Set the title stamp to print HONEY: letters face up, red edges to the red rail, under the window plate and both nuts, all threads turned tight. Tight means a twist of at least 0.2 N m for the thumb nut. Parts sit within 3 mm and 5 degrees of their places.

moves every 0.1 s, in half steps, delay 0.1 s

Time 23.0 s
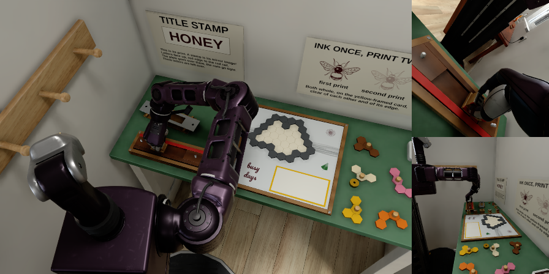C556 R440730401487598517463511408012t513520605i513555606m506537556r492535550l482534545e503660383

R497508505482500509500
R496508507480500508500
hold
R497502501495500502500
hold
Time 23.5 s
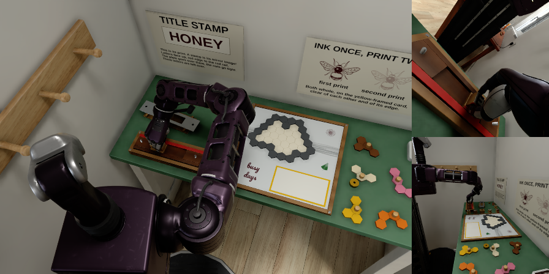C556 R439732402481598504463497407012t513520605i513554606m506537556r492535550l482534545e501666383

hold
R498500499499500497500t501506499i500494498
R498500499498500495500t500502500i500498500
R498498499t500499500i500501500
R497494496t500497500i500503500
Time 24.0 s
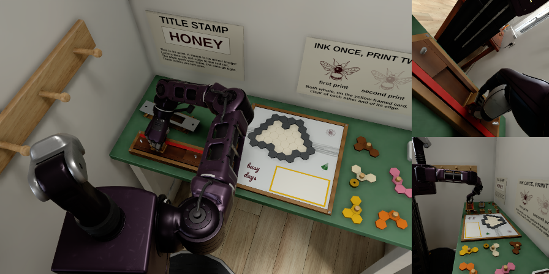C556 R440732402482598503463497407013t513520605i512555606m506537556r492535550l482534545e500666383

R497478496t500495500i500505500
R498460499t500486499i500515499m500500502r500500502l500499502
R498454499t500491500i500512500r500499504l500499503e507468499
R505460496t500495500m500500505l500499503
R526472484501494498500i500502500r500500504l501499502
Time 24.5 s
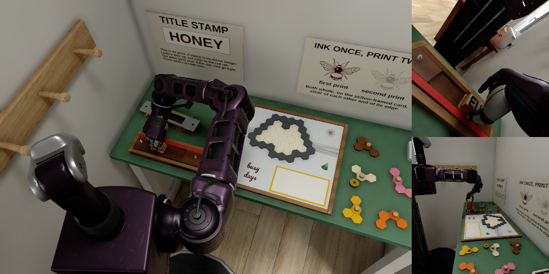C556 R440726402483598503462497407030t513509605i513567606m506537558r492534551l482533547e501662383

R555480472501488498500m500500504r500500502l500500501e547470484
R590492457501480498500l500500501e568462473
R613496448502476496500l500500501e578454464
R624500443502474496500e581462457
R625500441502474496500e583470449
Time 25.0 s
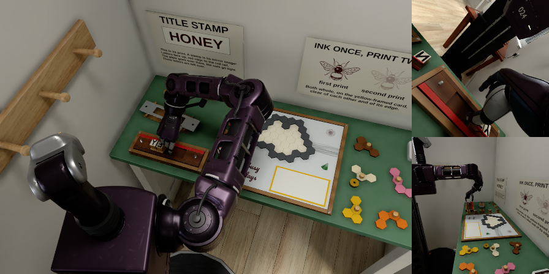C556 R455722395484599503473499404031t513510605i513569606m506537562r492534555l482533549e513654378

R617512444500476496500r500500501e577486448
R600526451500480496500e556486457
R567538467499486497500e527494478
R531542484
R507530495
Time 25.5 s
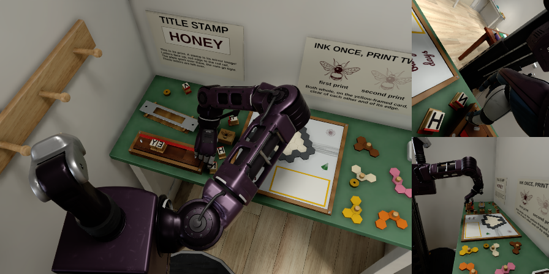C556 R481726383485599502490500400031t513510605i513569606m506537562r492534556l482533550e528649368

hold
R498502499
hold
hold
R498514499501502498500t500505500i500496500
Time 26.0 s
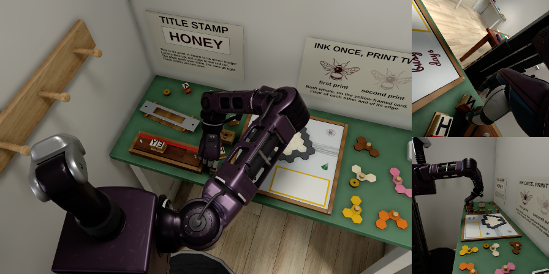C556 R482730382486599501491500400031t513510605i513569606m506537562r492534556l482533550e528651368

R497528496501504498500
R497536496i500495500
R499530497t500504500i500495500
R498518499t500504500i500494500
Rt500504500i500494500
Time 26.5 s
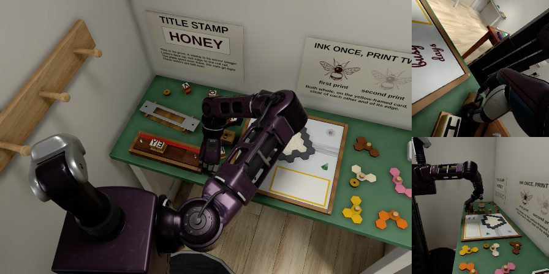C556 R482736382486599501489500401022t513515605i513563606m506537562r492534556l482533550e528655369

Rt500505500i500493500
Rt500505500i500493500
Rt499505500i500493500
Rt500503500i500497500
R498500499t500505498i501494498m500500499r500500499
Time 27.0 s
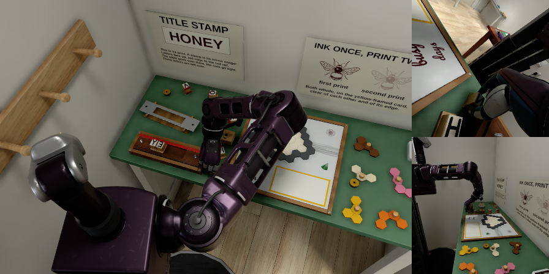C556 R482737382486599502489500401013t512520605i512556606m506537562r492534556l482533550e528656369

Rt501507498i501492497m500500497r500500497l500500498
Rt501509498i502491498l501500498
R498490499i501492498m500500497
R498472499m500500497r500500498l501500498
R498454499r500500498e506472492
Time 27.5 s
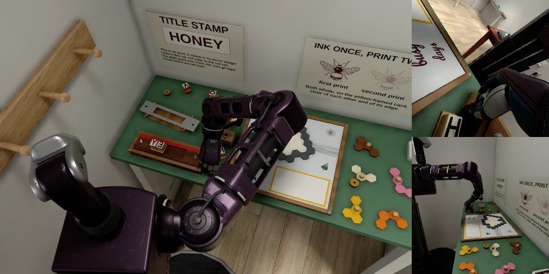C556 R482736382486599502489500401012t513520605i513555606m506537559r492534553l483533548e528655369

R497444496e508464489
R496444498m500500498r499501498l500501499e505468491
R490450502500502500500e505472491
R468464513500506500500e487482507
R433480528500514500500e459494531
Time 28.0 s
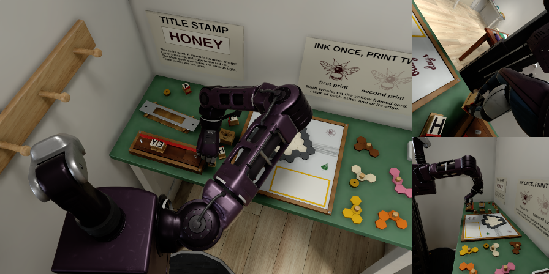C556 R481723383486599502489501401013t513520605i513555606m506537556r491534550l482534546e529648367

R403492544500520500500e438500545
R385498551500524500500e424508551
R383500552500524500500e419512548
R386500549502524501500e420514541
R404500540502520501500e429514533
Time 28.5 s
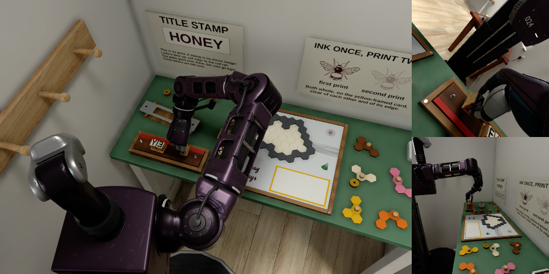C556 R458722394487599504472500404013t513520605i513555606m506537556r491534550l482534546e514648377

R431500529502514501500
R458500516502508501500
R481500506
hold
hold
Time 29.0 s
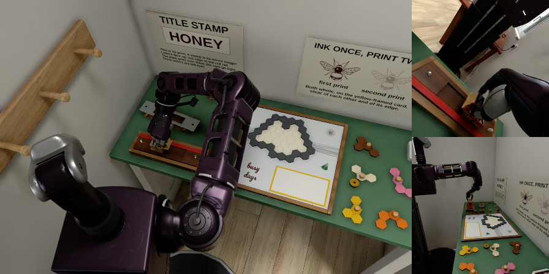C556 R446722399488599506464501407013t513520605i513555606m506537556r491534550l482534546e503651382

R497514496510502498500
R498528495517502498500
R499534493519502494500e510510498
R499528493516500495500
R496522495
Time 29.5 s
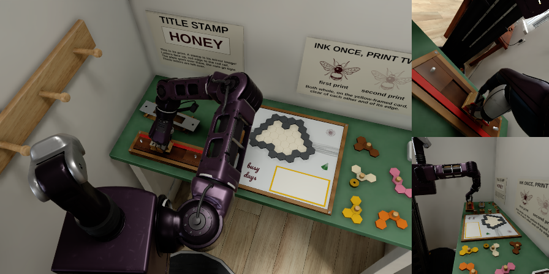C556 R446727399490598515463511408013t513520605i513555606m506537556r491534550l482534546e504651382

R496518495
R496510495502500501500
R496504495501500503500
R495504497495500504500
R495506502488500505500
